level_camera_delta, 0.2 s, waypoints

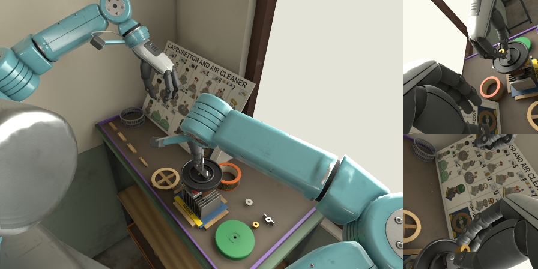R 6 432 438, 0 100 5, 1 -5 100, 6, tips 15 35 125, 24 55 125, 6 56 125. L -97 355 579, 0 100 0, -94 0 35, 25, tips 15 -27 124, 24 -66 125, 6 -67 125. Base. Camera 620, 2 64 77, 100 -4 0

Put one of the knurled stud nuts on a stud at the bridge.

R500502500500500500494t499512496i499495498m500495498 L500500500500500500499t500500500i500501500m500500500 B500500500
